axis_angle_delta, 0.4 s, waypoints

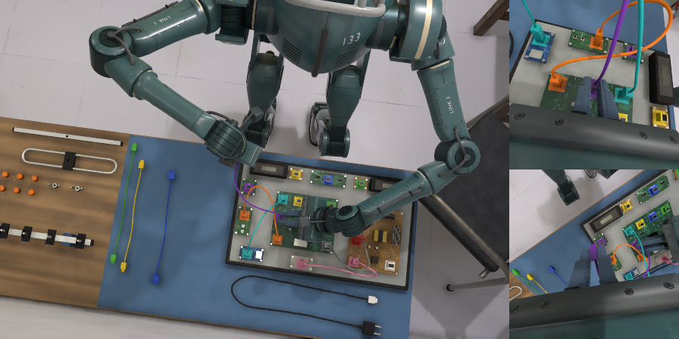R 382 -147 243, -12 15 -98, 32 94 10, 13. L 500 -22 61, -1 -74 -67, -100 1 0, 11. Base. Camera 666 -87 1420, -21 -2 -98, -14 99 1

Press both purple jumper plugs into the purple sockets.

right position: 0.0 0.0 0.0; gripper: 0.0
left position: 0.0 0.0 -1.1; rotation: 0.73 0.61 0.30 0.1; gripper: 0.0
base: 0.0 0.0 0.0
